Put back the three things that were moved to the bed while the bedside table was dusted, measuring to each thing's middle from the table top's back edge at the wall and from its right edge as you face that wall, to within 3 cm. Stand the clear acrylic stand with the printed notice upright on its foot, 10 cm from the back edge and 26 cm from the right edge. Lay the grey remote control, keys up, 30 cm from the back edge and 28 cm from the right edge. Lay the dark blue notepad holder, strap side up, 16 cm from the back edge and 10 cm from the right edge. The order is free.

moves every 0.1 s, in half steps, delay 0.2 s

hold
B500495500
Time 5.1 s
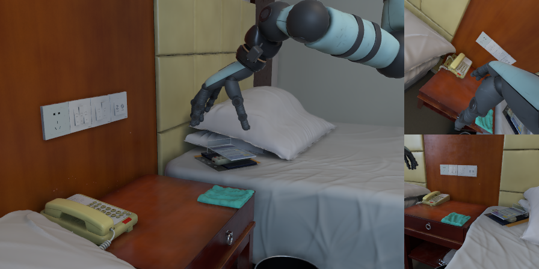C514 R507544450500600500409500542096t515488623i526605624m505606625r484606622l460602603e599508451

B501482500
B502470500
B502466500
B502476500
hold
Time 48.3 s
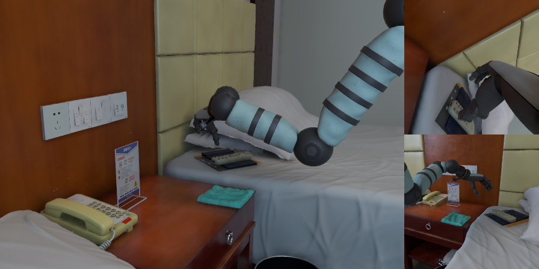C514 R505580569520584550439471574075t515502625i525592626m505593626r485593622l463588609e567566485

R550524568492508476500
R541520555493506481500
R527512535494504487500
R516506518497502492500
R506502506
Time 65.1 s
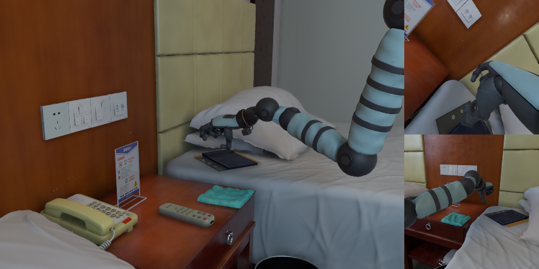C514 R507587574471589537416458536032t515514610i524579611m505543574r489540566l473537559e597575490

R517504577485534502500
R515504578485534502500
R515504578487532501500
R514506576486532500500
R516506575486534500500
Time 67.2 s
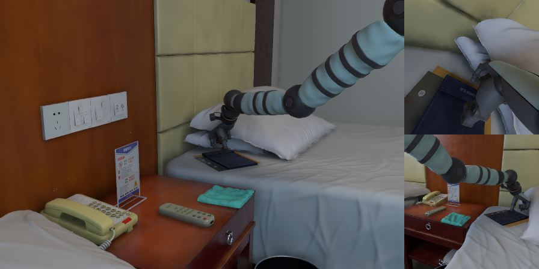C514 R513606618503600495465505593032t515514610i524579611m505543574r489540566l473537559e568544527

R500510500
R500510500
R500510500
R500510500
R500510500
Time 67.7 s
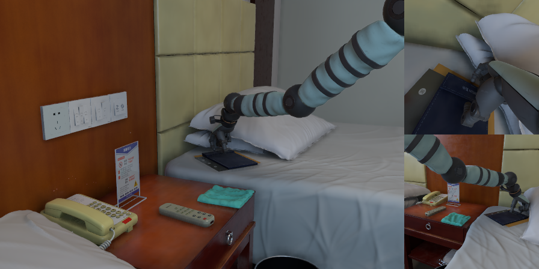C514 R513609617503600495465506593032t515514610i524579611m505543574r489540566l473537559e568543527

R500510500
R502514499
R502500499t500500501
hold
hold
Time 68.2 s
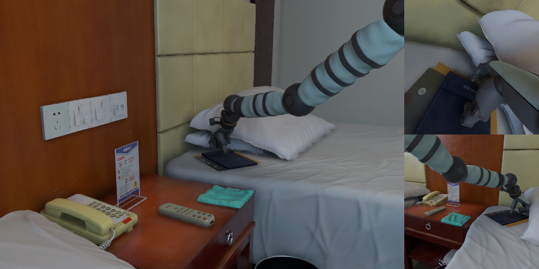C514 R513610618503600495465506593032t515514609i524579611m505543574r489540566l473537559e568543528

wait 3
Rt500502499i500498498
Rt500505499i499495498
hold
R500500500t500504500i499495500
Rt500505500i500501500
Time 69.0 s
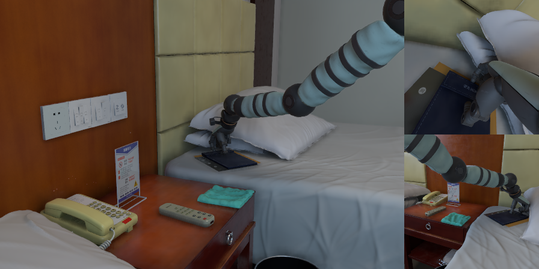C514 R513610618503600495465506593027t515517609i524576609m505543574r489540566l473537559e568543527

R500504500
R500506500
R502508499t500503500
hold
hold
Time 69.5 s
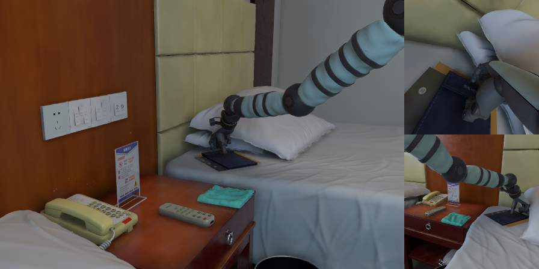C514 R513610618503600495465505593023t515522608i524576610m505543574r489540566l473537559e568543527

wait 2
Rt500500501
R500506500t500499501i500497500r500500499
Rt501502500i500495499m500500497r500500497l500501498
R502506499t501504500i500494498l500500497
Rt501503500i500497499m500500497r500500497
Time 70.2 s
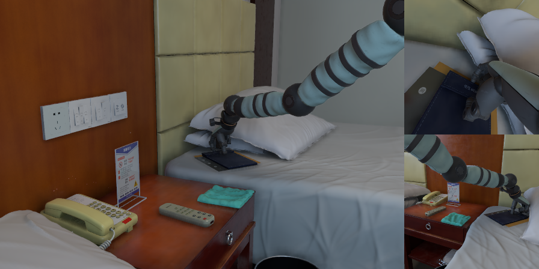C514 R513610618503600495465506593021t515522607i523574609m505544573r489540565l473537559e568543528

Rm500500497r500500497l500500498
R502508499m500500497r500500497l500501498
Rt500503501m500500497r500501498
Ri500497500
hold
hold
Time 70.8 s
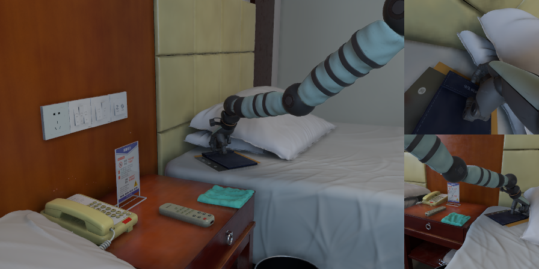C514 R513610618503600495465505593020t515523607i523573609m505544568r489541560l473538555e568543528

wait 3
R502496499
R501488497
R496472490505498504500t500504499
R488456484511496507500i500496499r500500499l500501499
R481450469518494510500t501505499i500495499m500501498r500501498
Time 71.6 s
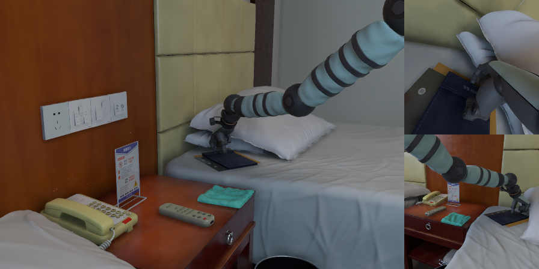C514 R513608617502600495465505593019t515524608i523573609m505544567r488541560l473538555e569545526

R470444460523490514500t501506498i500495498l500501498
R463448445524486516500t501504499i500496499m500500497r500501498l500501498
R454454434522484517500t501503499i500497499m500500498r500501498l500501498
R459468441517486513500t500496502i500499502m500499509r500498508l501498507
R479486471t499498502i499497502
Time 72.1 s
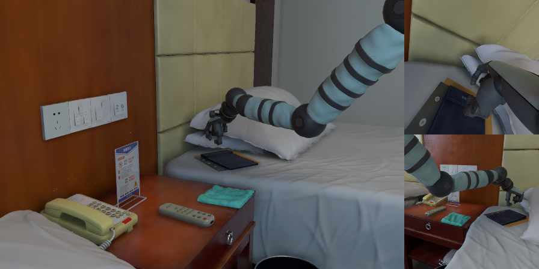C514 R505594607490598514457483589010t516530606i523567608m505544565r488542558l472540552e574560510

R495498496501498502500t499501502
Rt500504500i500495500
Rt500504500i500495500
R499500498t500503500i500495500
Ri500495500
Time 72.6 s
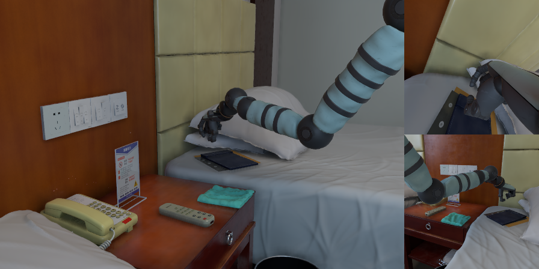C514 R501591602485597519454476585007t516531608i522562610m505543574r489540566l473537559e575562507

Rt500502500i500495500
Rt500503500i500495500
Rt500504500i500495500
Rt500504500i500495500
Rt500504500
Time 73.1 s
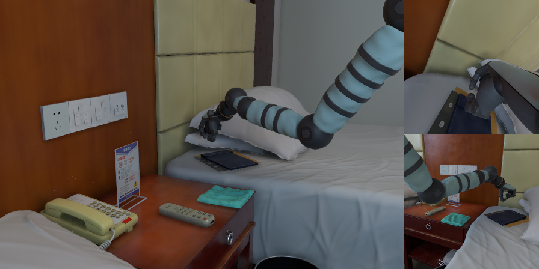C514 R501591602485597519454476585000t516535609i521554610m505543574r489540566l473538559e575562507

R501502502t500498500i501506500
R506504506496502498500t500494500i501511500
R510508513492502495500t500490501i501513500
R515514524490504492500t500489500i501512500
R522520531486506490500t500489499i501511500
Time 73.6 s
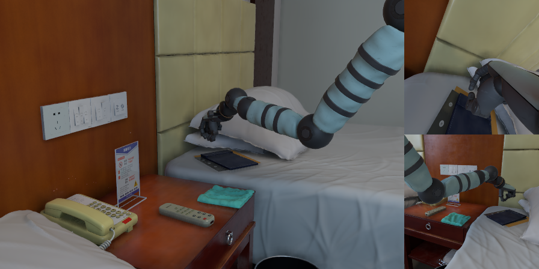C514 R502591602485597518454477586000t516535609i522557610m505543574r489540566l473538559e575561508

R525522536483506487500t500489500i501511500
R527524540482506486500t500489501i501510501
R526524538483506487500
R522526531484504489500
R515528521489504490500t500499500
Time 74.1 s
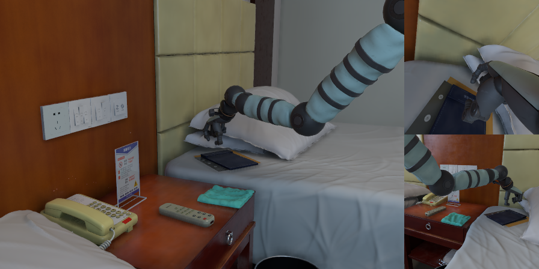C514 R509598611498600503457496590028t516516609i524576610m505543574r489540566l473538559e571551520

R510528513494504494500
R505524504
R503516501
R500506500
hold
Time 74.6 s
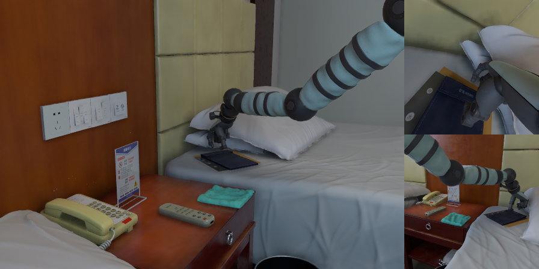C514 R512605615503600495460506591031t516514610i524578611m505543574r489540566l473538559e569546525

hold
hold
R500502500
R498506501
R498510501500498500500
R498512501
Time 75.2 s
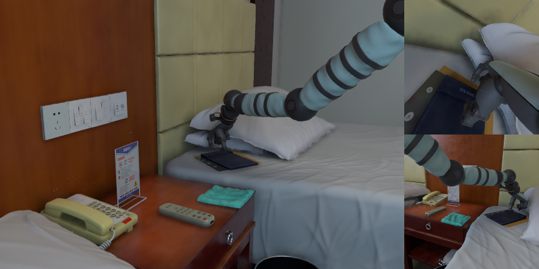C514 R512606615503600495460506591031t516514610i524578611m505543574r489540566l473538559e569546525

R500510500
R500510500
R500512500
R500510500
R500510500
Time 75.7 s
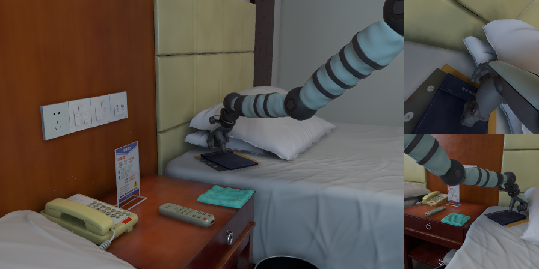C514 R512609615503600495459506591031t516514610i524578611m505543574r489540566l473538559e569545526

R500512500
R499516498
R501498497
R502498496t500499502
hold
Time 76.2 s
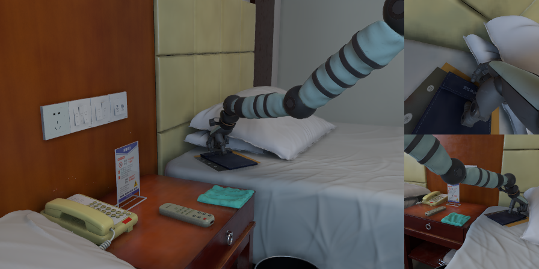C514 R511610616503600495459506591031t515515609i524578611m505543574r489540566l473538559e569544526

hold
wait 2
Rt500504499i500497499
Rt500505499i499495499
Rt500505499
Ri499495500
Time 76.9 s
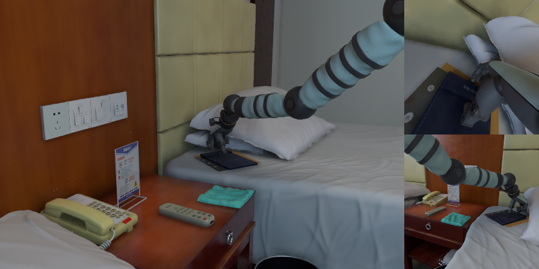C514 R512610615503600495459506591029t515515609i524576610m505543574r489540566l473538559e569545526

Rt500505500i500500499
R500504500i500501500
R500506500t500504500
R500506500t501500500i500497500
R502506499t501502500i500495499m500500498r500500498l500500498
